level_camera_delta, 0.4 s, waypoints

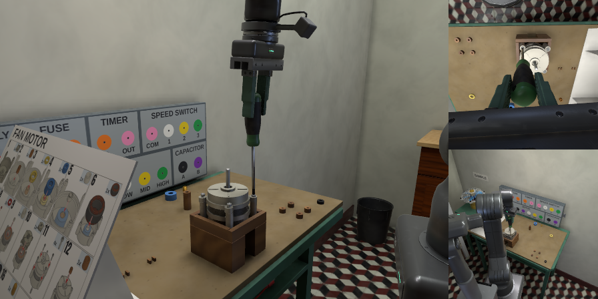R 57 70 591, -6 100 4, -60 0 -80, 34. Base. Camera 381, 0 24 97, 100 1 0

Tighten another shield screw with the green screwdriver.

R500499500500496500489 B500500500
